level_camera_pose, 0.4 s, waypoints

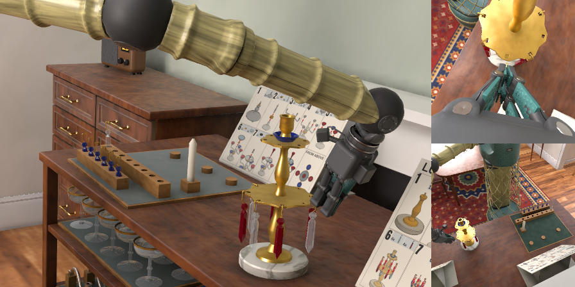R 253 477 1360, -30 91 30, 71 0 70, 2. Base. Camera 657, 2 26 96, 100 -7 0
R563619590470591530571500570002 B500500500

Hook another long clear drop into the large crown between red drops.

R563619590470591530571500570000
